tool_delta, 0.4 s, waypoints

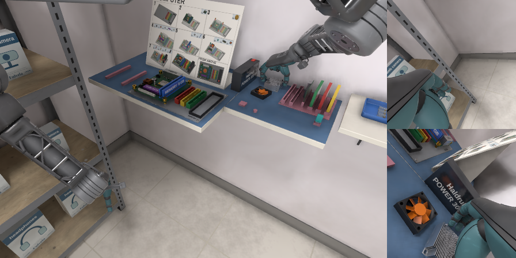R 322 451 841, 17 96 24, -82 1 57, 70, tips 15 4 125, 24 89 125, 6 89 125, -10 41 66. L -306 732 498, 0 100 -1, 34 -1 -94, 96, tips 15 12 123, 21 -106 124, 4 -106 125, -13 -107 122. Camera 1364, 0 64 77, 100 0 0

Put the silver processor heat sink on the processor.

R503501507500500500499t500500500i500500500m500499500r500500500 L500500500
